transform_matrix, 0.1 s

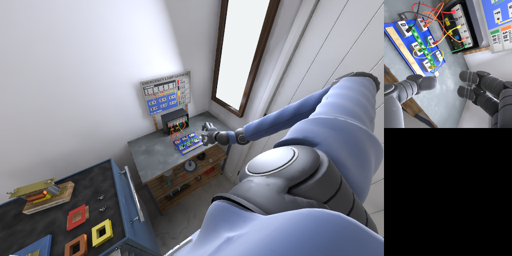R 574 -579 978, 78 -23 -57, 39 -53 75, 34, tips 0 -29 159, 15 28 160, -15 27 160. Base. Head -41 41. Camera 116 -65 1642, 56 -49 -66, -66 -75 0
matrix: 0.482 0.390 0.785 0.574 0.813 -0.534 -0.233 -0.579 0.328 0.750 -0.574 0.978; gripper: 0.034; thumb: 0.000 -0.029 0.159; index: 0.015 0.028 0.160; middle: -0.015 0.027 0.160
base: 0.000 0.000 0.000
head: -0.718 0.721

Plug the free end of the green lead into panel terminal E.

matrix: 0.459 0.537 0.707 0.565 0.876 -0.408 -0.258 -0.589 0.150 0.738 -0.658 0.985
